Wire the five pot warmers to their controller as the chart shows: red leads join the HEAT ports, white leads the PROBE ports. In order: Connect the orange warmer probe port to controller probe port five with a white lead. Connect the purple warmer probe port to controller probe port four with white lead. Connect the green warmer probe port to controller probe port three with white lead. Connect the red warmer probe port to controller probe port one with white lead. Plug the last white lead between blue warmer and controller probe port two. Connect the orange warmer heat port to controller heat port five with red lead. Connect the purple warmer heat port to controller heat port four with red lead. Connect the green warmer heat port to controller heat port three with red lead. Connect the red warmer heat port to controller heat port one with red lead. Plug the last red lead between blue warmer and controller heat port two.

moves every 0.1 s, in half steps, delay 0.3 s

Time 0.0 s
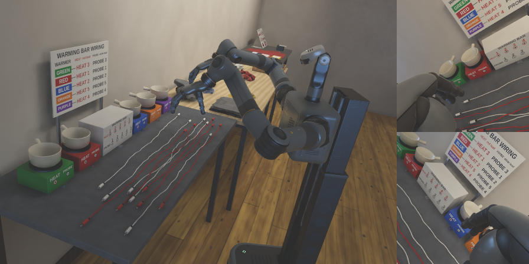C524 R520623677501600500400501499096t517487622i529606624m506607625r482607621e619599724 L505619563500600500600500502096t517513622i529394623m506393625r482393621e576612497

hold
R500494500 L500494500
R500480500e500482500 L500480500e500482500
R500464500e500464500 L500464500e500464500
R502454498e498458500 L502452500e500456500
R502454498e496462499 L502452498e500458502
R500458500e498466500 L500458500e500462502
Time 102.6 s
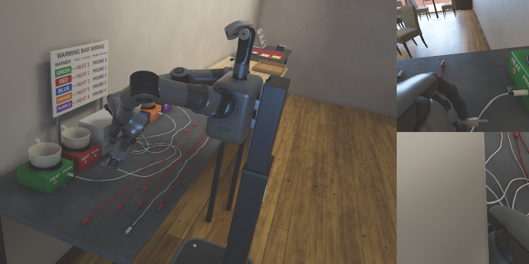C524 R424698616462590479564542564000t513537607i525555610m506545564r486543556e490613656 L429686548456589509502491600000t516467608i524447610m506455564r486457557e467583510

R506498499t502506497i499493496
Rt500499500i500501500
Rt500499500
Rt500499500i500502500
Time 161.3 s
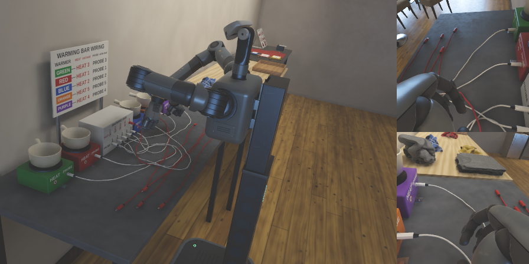C524 R485688715468590528577507564009t517528608i526564609m506544575r487540566e536585715 L453671618459590514472473592009t517471607i525436609m506456575r487460567e455592557

R526498501502530500500 L500514402492464498500
R526498503502530500500 L499518404492464498500
R526498501502532500500 L499520404492464498500
R526500501502532500500 L499520404492464498500
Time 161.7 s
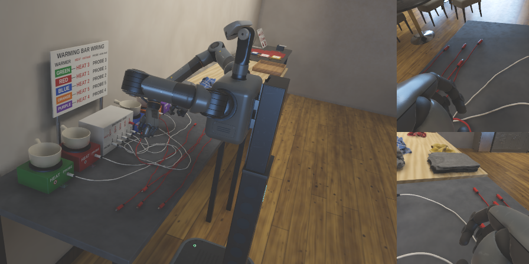C524 R492686716475589538591507541009t517528608i526564609m506544575r487540566e537586716 L454672593458590495445479581009t517471607i525436609m506456575r487460567e455593540

R526502503502532502500 L497520403492464500500
R528502504502532502500 L497520403492464500500
R528504504502532500500e507502504 L499520404492464498500
R526506503502530500500e505502503 L497520403492464498500
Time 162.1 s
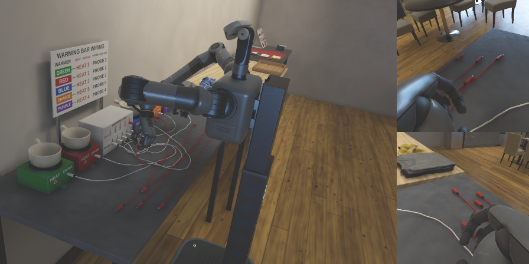C524 R498686716485588545598508518009t517528608i526564609m506544575r487540566e538588717 L454677571461590479425483564009t517471607i525436609m506456575r487460567e458594524

R524508501502530502500e507504504 L497520403492466500500
R526508501502532502500 L497522405492466500500
R526508503502532500500 L498526408492466498500
R526510503502532500500 L500528410492466498500
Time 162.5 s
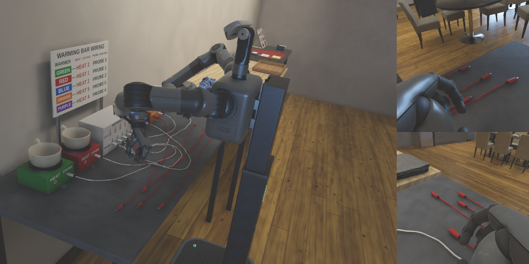C524 R505687717495587549599509494009t517528608i526564609m506544575r487540566e540589718 L454681549469588465410486542009t517471607i525436609m506456575r487460567e465594509

R524514503502532500500 L498530420494470501500
R522514504502530502500 L498528430496474501500e521500476
R524514503502530502500 L502526441496484499500e516498483
R524514503502528500500 L501522455498492500500
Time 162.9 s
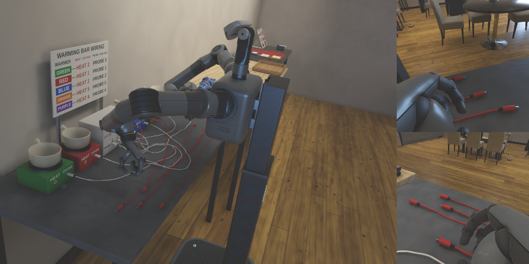C524 R510689717505586550596510473009t517528608i526564609m506544575r487540566e542591719 L454686531479586454403488522009t517471607i525436609m506456575r487460567e472595500

R522516504500518500500 L501516465
R518514504 L501512474
R510506500 L500506488
hold
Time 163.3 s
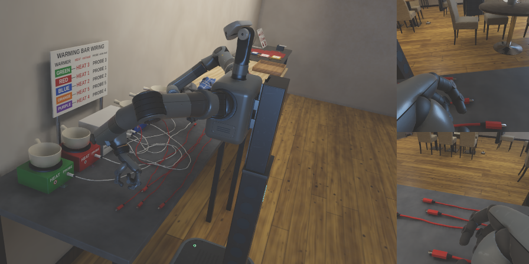C524 R516693718516585549588511454009t517528608i526564609m506544575r487540566e545593720 L454692519485586450401489511009t517471607i525436609m506456575r487460567e475595496

R500500500 L500500500
hold
hold
hold
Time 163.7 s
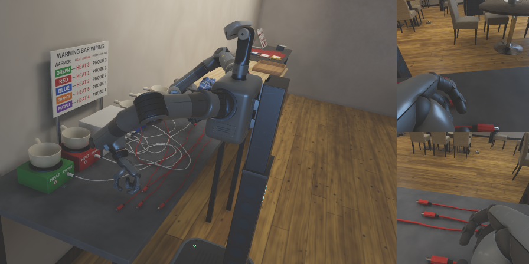C524 R517694718516586549587511453009t517528608i526564609m506544575r487540566e545593720 L455693516485586450401489511009t517471607i525436609m506456575r487460567e475595496

R502498498
R504498499
R502498498
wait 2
R502502502 L500502498500502500500
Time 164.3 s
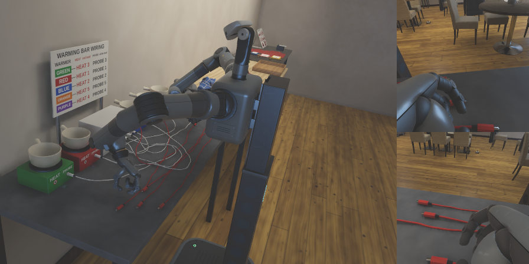C524 R518693718516586549587511453009t517528608i526564609m506544575r487540566e546593720 L455693516485586450401489511009t517471607i525436609m506456575r487460567e475595496

R504508511 L500508490500510500500
R508518520 L500518480500518500500
R511528527 L500528471500526502500
R512536529 L500536469500528502500
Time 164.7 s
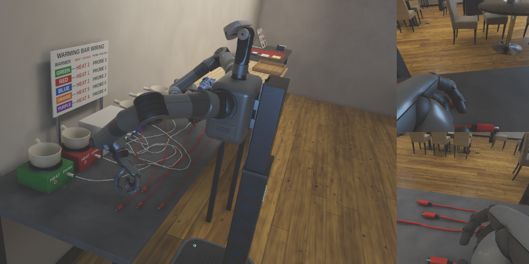C524 R518694719516586549587511453009t517528608i526564609m506544575r487540566e546593720 L454694515483586451402489514009t517471607i525436609m506456575r487460567e475595496

R510540522 L499538475500520500500
R505538513 L499538484
R503528507 L498530491
R502520502 L498520498
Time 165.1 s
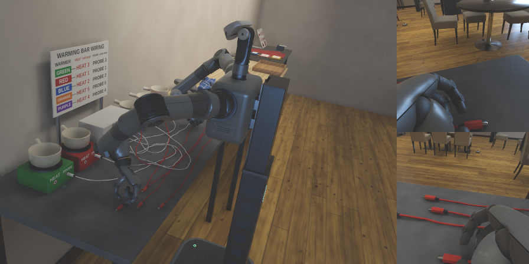C524 R521702724516586549587511452009t517528608i526564609m506544575r487540566e545597720 L454701509474585455406488532009t517471607i525436609m506456575r487460567e476597495

R500510500 L500512500
Rt501503500i500497500 Lt500497500i500503500
Rt500505500i499495500 L498510500t500495500i500505500
Rt500504500
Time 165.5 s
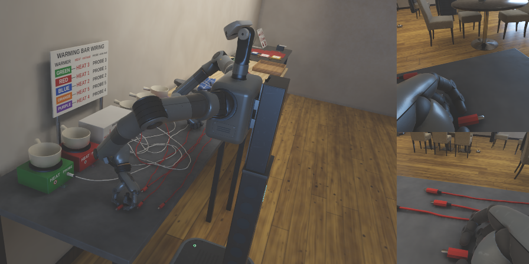C524 R521706725516586548587510452009t517528608i526564609m506544575r487540566e544599720 L454705508475586455406489532009t517471607i525436609m506456575r487460566e474599496

R498506500504500501500i500495500 Li500505500
Rt500501500i500495500 Lt500498500i500505500
Rt500499500i500497500 Lt500501499i500501499
Rt501502499i500497498 Lt501497499i500504498m500500499r500499499
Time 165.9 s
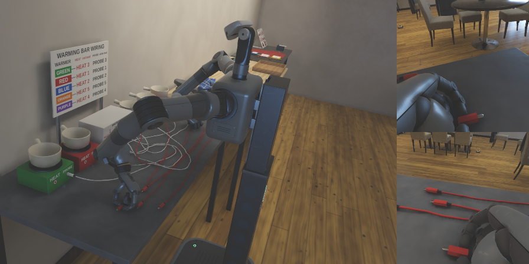C524 R521706725516586548587511452002t517532608i525558609m506544575r487540566e544599720 L454705508475586456406489532002t517467608i525442609m506456575r487461566e475599496

Rt501506498i500494497m500500497r500501498 Lt501493497i500507496m500500497r500500497
Rt501508497i499492496r500500497 L498508500t501492497i499508496
R498496502t501508497m500500497r500500497 L496498501m500500497r500500497
R496486501m500500497r500500497 L496488501m500500497r500500497
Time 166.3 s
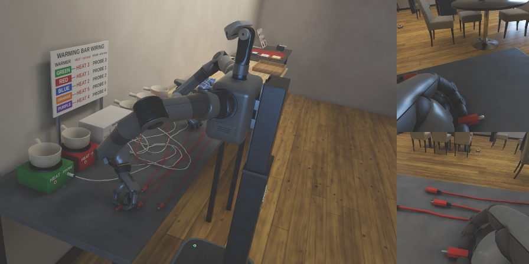C524 R521706725516586548587511452001t517532607i525556609m506544574r487540565e544599720 L454705508475586456406489532001t517467607i525444608m506456573r487460564e475599496

R496480499m500500497r500500497 L496480499t502494498i500506497m500500497r500500497
R500478498t502504499i500496498m500500497r500500497 L500476500t502496499i500504499m500500497r500500497
R504472499m500500497r500501497e504480499 L504474503t501497499i500503499m500500497r500499498
R501468496m500500497e508480500 L504470503m500500497
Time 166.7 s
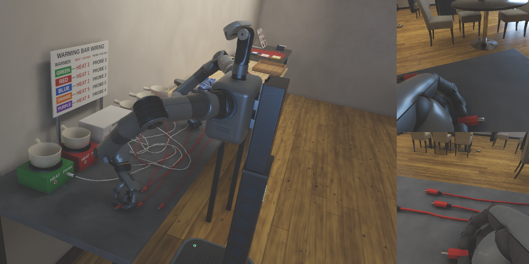C524 R520703725516586549587511453000t516533607i525555609m506544570r487540561e545597720 L454703508474586455406489532000t516466607i525444608m506456569r487460561e476598495

R497466493t501504498r500502499e512482500 L503466505r500498499
R497468493 L503466507
R499480496 L503478505
R500492498
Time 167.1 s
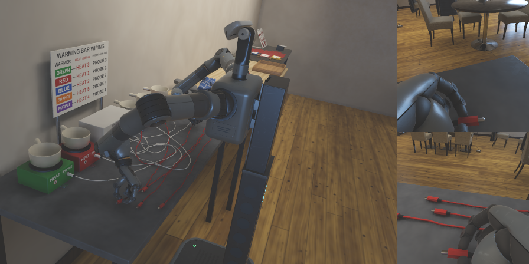C524 R521697724516586549587511453000t517533608i525556609m506544566r487541558e548593720 L454696509474585455406488532000t517466607i525444609m506456566r487459559e478594493

hold
hold
hold
hold
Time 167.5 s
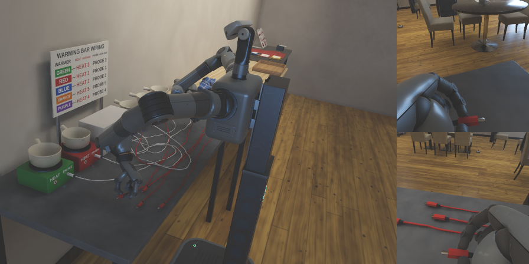C524 R520694724516586549587511453000t516533607i525555609m506544566r487542558e549592720 L455693510474585455406488532000t517466607i525444609m506456566r487458558e479593492

R496492507500498500500t502507498i500494497r500500501 L501494515t502494498i500506497m500500501r500500501
R491484514500494500500t502511495i499490494 L504486531t502490496i499509494
R488480518500486500500t502512495i499489494m500501499r500500499 L504478548500506500500t502489495i499511493m500499499r500500499
R488480520498476498500t503512495m500501498 L504472560500512498500t502488495m500499498
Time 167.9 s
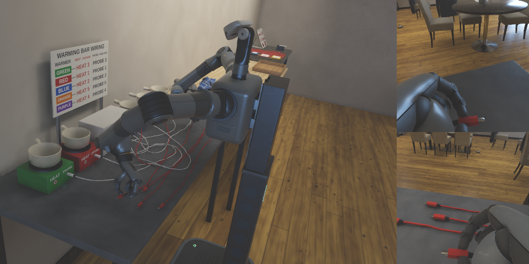C524 R520693724516586549588511453000t516533607i525555609m506544566r487542558e549592720 L455693511474585455406488532000t517466607i525444609m506456566r487458558e479593493

R489482522498470498500i499489493 L506468573502520498500i499511494r500499498e474492529
R487486524498470500500r500501499 L507464583502528498500m500500499
R487490526498470500500 L508466589502530498500t504489495m500500499
R486492528498470498500 L507470593502530498500
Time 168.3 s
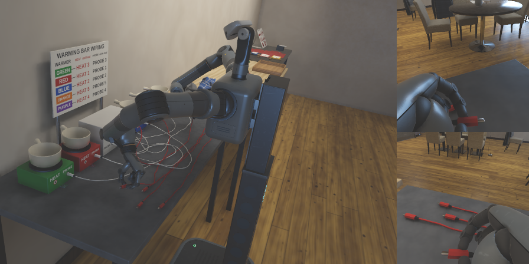C524 R517689729507586550595510471000t516534608i525555609m506545564r487542557e550589720 L455686526469586459410488543000t515465607i525444609m506455564r486457557e475592497

R484494527498472498500 L507476595502532498500
R485496525498472498500 L509482596502532498500
R485500525500470500500 L509486596502532498500
R486502528498470500500 L509490598502532498500
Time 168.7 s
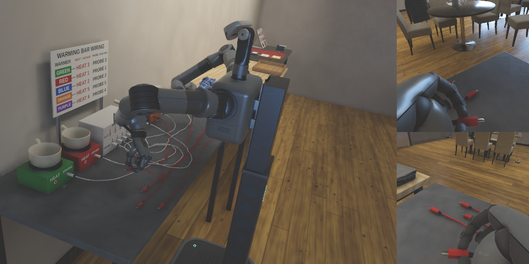C524 R513687735497587549599508492000t516534608i525555609m506545564r486543557e552588720 L457680547462587469423489563000t516466607i525444609m506455564r486457557e466592508

R486504528498470498500 L507492597502530498500e466504585
R484504527498470498500 L507494597502530498500
R485506525498472500500 L506494599504532499500t504487494i499512492
R487508526498472500500e504492499 L508494600504532499500t504489494i499511493
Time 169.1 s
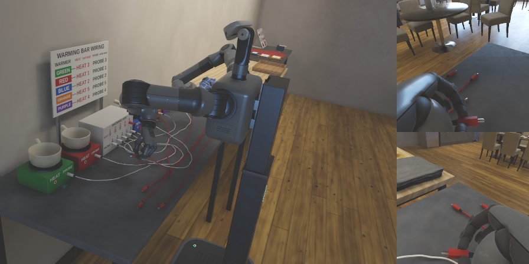C524 R510688741488588546599507512000t516534608i525555609m506545564r486543557e553587720 L458678567457588479438489578000t516466607i525444609m506455564r486457557e457594525

R487508526498470500500 L509494596504532499500e494482591
R483506525500470500500 L507492595504532499500e500478590
R483508525500470500500 L507492597502532498500t504486493i499513491e505488585
R481510523498470500500 L507494597503532496500t505484492i499515490
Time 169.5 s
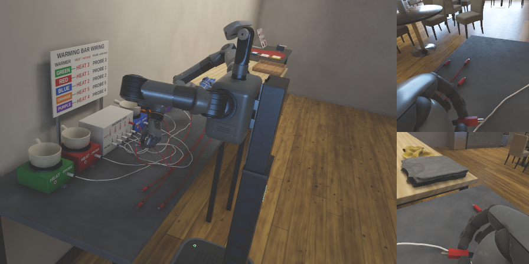C524 R506689746479589540594507534000t516534608i525555609m506545564r486543557e554586720 L459677589455589492458487590000t516466607i525444609m506455564r486457557e454594545

R481510523498472498500 L505494597505532497500t505481490i499518488
R481510521498472498500 L501494596504532499500t505479488i498520486
R480512520498470500500 L489502592504530499500t506477487i499521484
R480512518498470500500m500500499 L476510587504530499500t506476486i498522483
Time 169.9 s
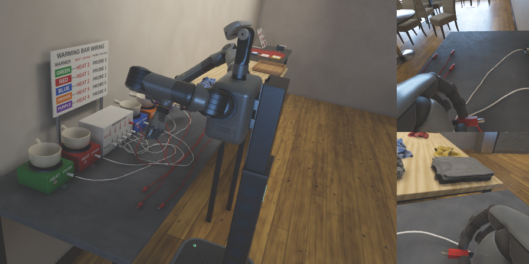C524 R501692752471590532583507556000t516534608i525555609m506545564r486543557e555586720 L460675614457590506484486598000t515465607i525445609m506455564r486457557e456593563

R480512516498470500500t504513494i499487492 L463516570504524499500
R476512516498472500500t504512494i499488492r500500499 L453522552504518501500
R475514513498478500500t504513494 L452524533502510500500
R475514511500484500500t504512495i499489493 L457522520
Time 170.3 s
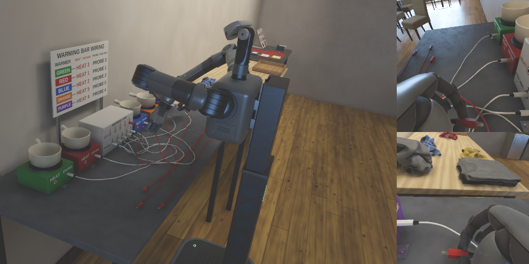C524 R497695755465591524570508571000t516534608i525555609m506545563r486543557e556587720 L456677631460590515501484599000t511463606i525446609m506455564r486457557e460594575

R480512510500492500500 L465518511
R482510507 L476512507t511480489i498519485
L487506502t511484492i499516488m500500499r500500499
R498500500 L496502499t510489494i499512491m500499498r500499498
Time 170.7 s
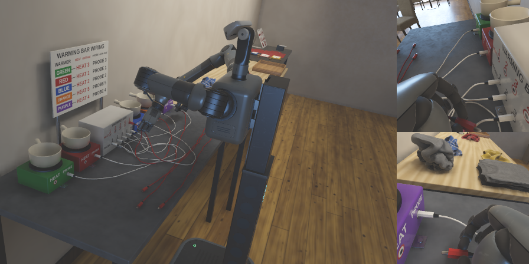C524 R491698758463591519560508579000t516534608i525555609m506545563r486543556e553589720 L446682636460590517506484599000t510462606i525446609m506455564r486457557e461598579

Lt510491496i499510493
Lm500500499r500499500
Lm500501501r500500501
hold
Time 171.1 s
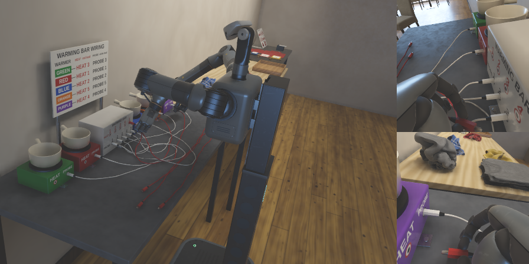C524 R490699758463591519560508579000t516534608i525555609m506545563r486543556e552589720 L445683637460590517506484599000t512464607i525446609m506454562r486456555e461599579

hold
hold
hold
hold
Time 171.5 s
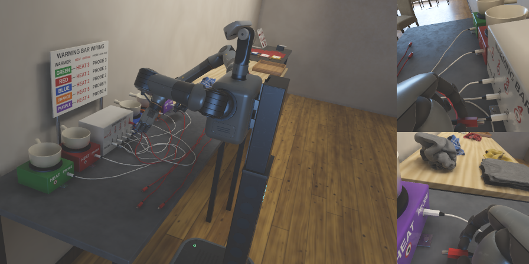C524 R490699758463591519560508579000t516534608i525555609m506545563r486543556e552589720 L445683637460590517506484598000t515465607i525445609m506455563r486456556e461598579

hold
hold
hold
hold
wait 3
